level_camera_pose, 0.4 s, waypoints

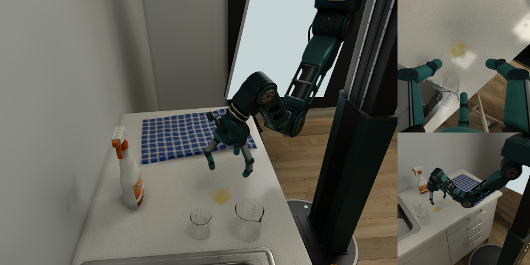R 67 543 637, 0 100 1, 99 0 15, 96, tips 0 -56 152, 49 28 153, -49 28 152. Camera 688, -3 56 83, 100 5 0
R517636409500600501599500515096t500500500i500500500m500500500

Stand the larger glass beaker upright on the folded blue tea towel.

R525638376500600500595500531097
